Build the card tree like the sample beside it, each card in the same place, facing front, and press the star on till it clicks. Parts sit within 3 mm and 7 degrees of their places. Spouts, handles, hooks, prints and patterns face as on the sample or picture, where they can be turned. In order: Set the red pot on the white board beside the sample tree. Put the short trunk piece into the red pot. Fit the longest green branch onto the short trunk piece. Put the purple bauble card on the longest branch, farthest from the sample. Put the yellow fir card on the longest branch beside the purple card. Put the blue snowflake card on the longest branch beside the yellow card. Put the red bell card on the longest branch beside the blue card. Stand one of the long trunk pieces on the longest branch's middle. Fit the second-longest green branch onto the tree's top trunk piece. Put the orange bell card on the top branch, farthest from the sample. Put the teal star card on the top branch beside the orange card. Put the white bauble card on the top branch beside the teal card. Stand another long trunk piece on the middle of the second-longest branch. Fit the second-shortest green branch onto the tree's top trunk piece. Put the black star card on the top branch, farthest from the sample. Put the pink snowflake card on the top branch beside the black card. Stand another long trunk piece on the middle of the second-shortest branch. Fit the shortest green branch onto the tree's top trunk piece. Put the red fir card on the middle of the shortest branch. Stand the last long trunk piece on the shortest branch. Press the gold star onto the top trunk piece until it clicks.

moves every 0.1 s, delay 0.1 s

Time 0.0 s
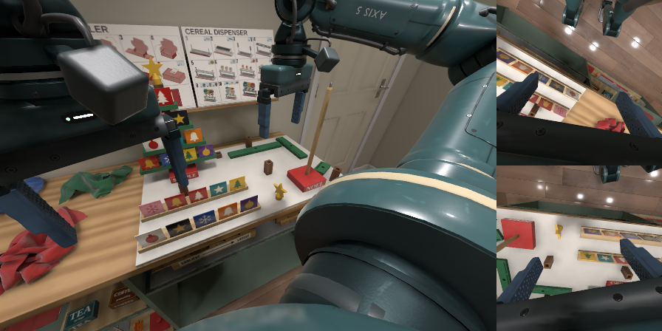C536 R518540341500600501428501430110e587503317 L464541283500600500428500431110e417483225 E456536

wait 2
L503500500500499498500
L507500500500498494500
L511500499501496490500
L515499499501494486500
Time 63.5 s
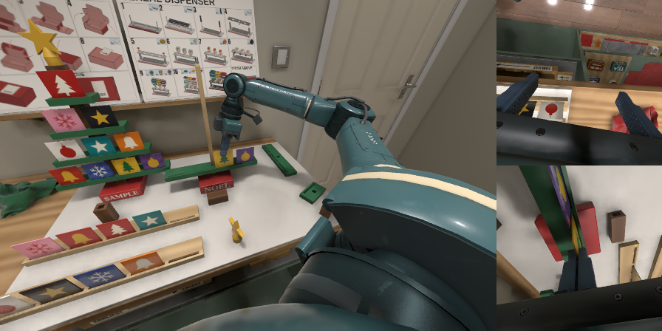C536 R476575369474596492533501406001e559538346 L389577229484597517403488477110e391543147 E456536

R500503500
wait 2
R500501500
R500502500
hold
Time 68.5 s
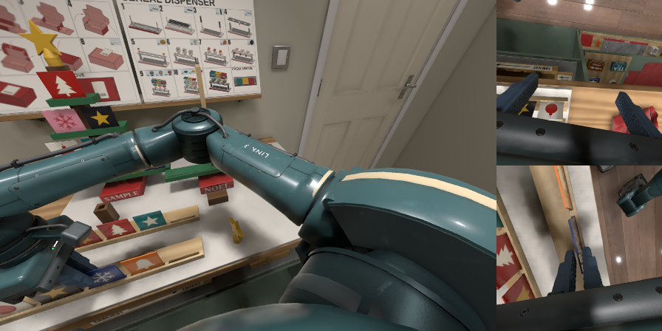C536 R420593283512599505533501406002e477534320 L389578229484597517403488477110e391543147 E456536

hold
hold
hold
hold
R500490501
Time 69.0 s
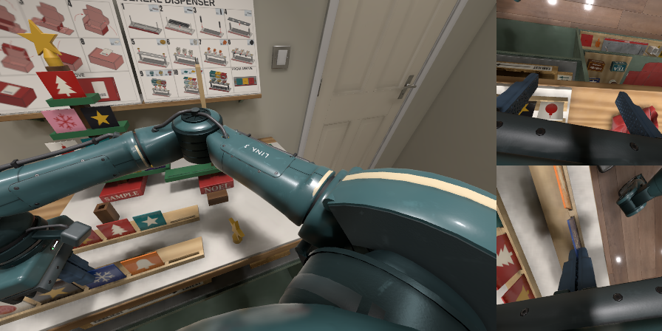C536 R420593283512599505533501406001e477534320 L389578229484597517403488477110e391543147 E456536

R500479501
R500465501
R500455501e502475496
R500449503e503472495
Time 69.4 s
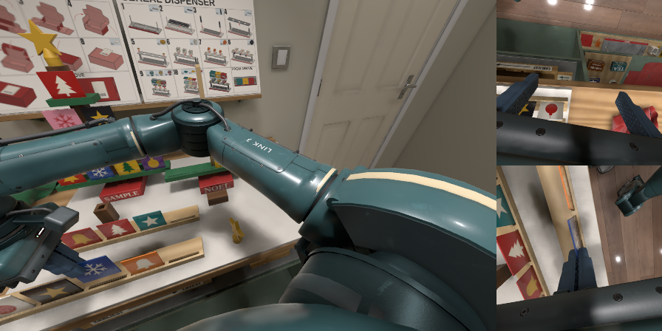C536 R420580283511599505533501406002e478527319 L389578229484597517403488477110e391543147 E456536

R502449504e504473495
R503454508e505475496
R504460512e509473497
R507473518e513479504
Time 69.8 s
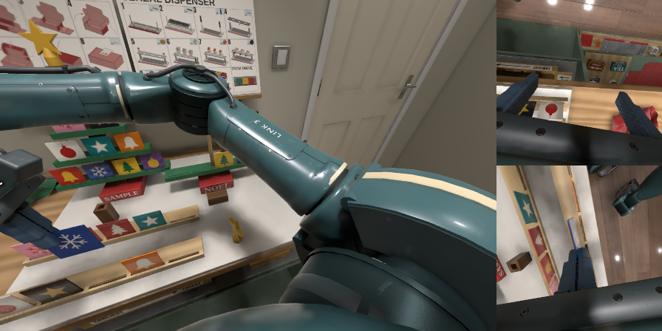C536 R421560286512599506533501406001e481515318 L389577229484597517403488477110e391543147 E456536

R511486525e515490512
R515499536499500499500e520500521
R518508544
R521512548
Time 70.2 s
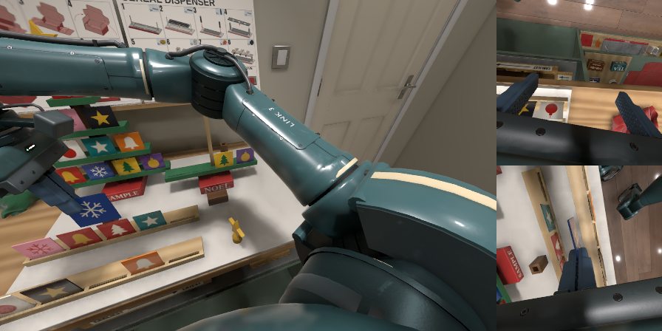C536 R427558301512599505533500406001e489514326 L389578229484597517403488477110e391543147 E456536

R522512548
R522512548
R521512548e528507519
R521511548e527505516
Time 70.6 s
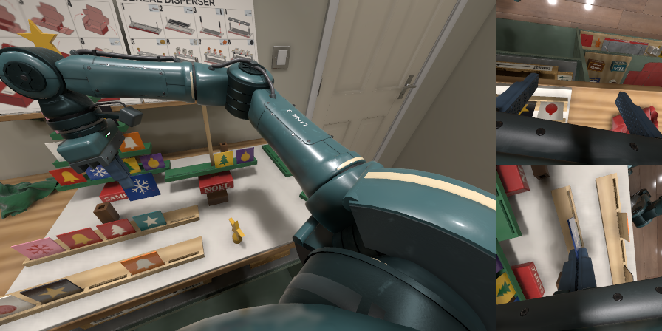C536 R435562319512599504533500406001e499518334 L389578229484597517403488477110e391543147 E456536

R522511548
R523512548501501499500
R523512547
R522512547
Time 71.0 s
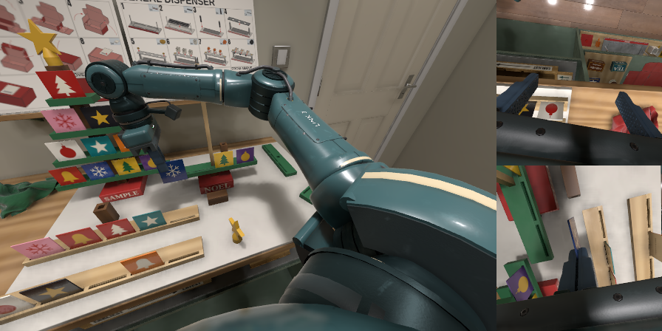C536 R445567342513599505533500405001e513522342 L389577229484597517403488477110e391543147 E456536

R522512545500500500500e521506508
R520510541
R517508533
R510505519
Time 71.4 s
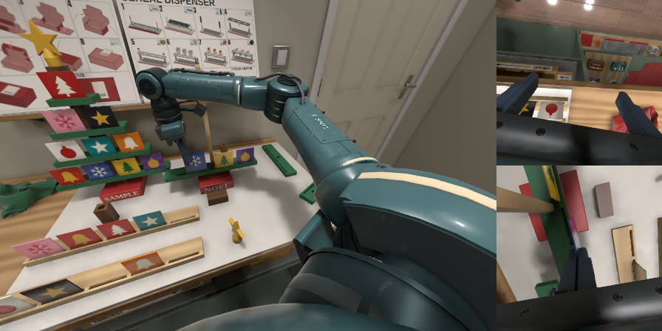C536 R453572359513599505533500405001e520525345 L389578229484597517403488477110e391543147 E456536

hold
R500500500
hold
hold
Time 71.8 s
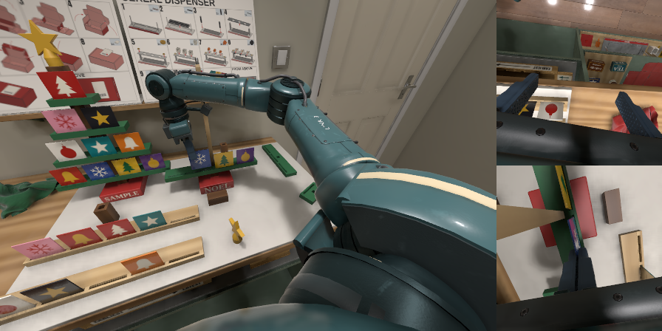C536 R454572361513599505533500405001e521526346 L389578229484597517403488477110e391543147 E456536

R500503500
R501506501501499500500
R501507501
R500506500
R499504500
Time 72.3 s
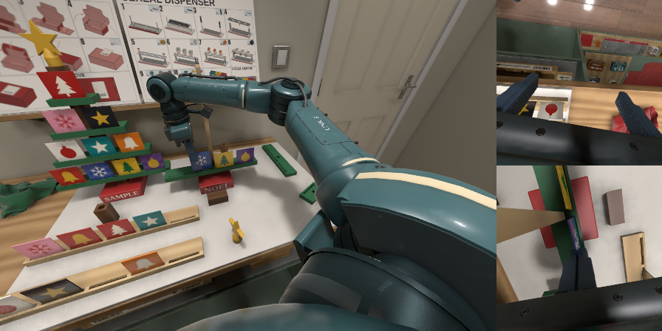C536 R455575361513599506534501406001e521527346 L389578229484597517403488477110e391543147 E456536

R500503500
R500503500
R500504500
R500505500
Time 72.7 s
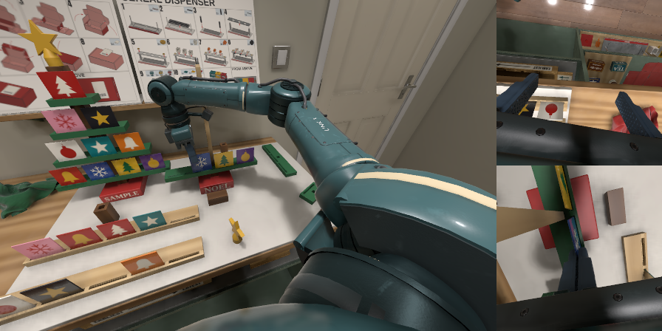C536 R454576361513599506534501406001e521528346 L389578229484597517403488477110e391543147 E456536

R500505499
hold
R500501500
hold
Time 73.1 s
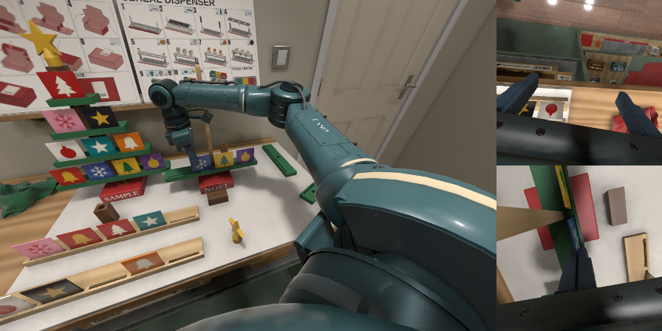C536 R454578361513599506534501406001e521528346 L389578229484597517403488477110e391543147 E456536

hold
hold
hold
hold
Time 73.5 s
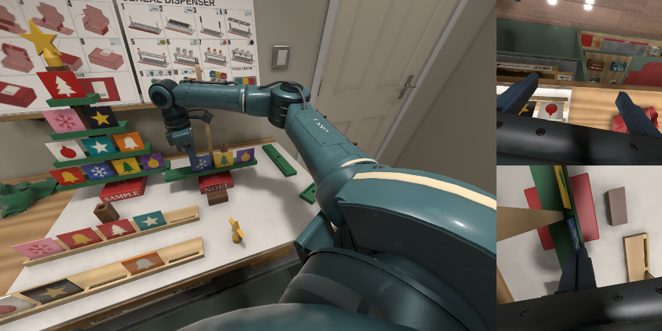C536 R454578361513599506534501406001e521528346 L389578229484597517403488477110e391543147 E456536

hold
hold
hold
R500501500
